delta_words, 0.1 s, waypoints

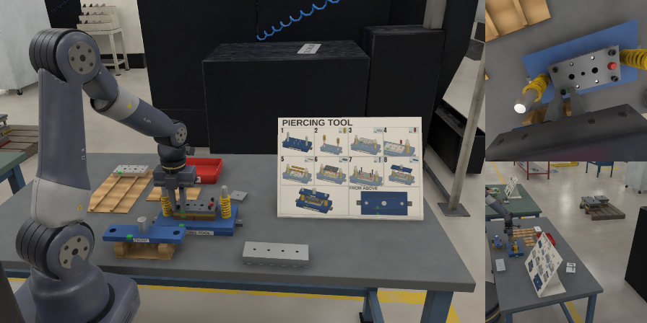R -207 571 918, -1 100 0, 99 1 -11, 16. Base. Camera 650, -2 43 90, 100 4 0

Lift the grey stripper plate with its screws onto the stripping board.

R left 15 away 5 tipright 1 close 3 B500499499
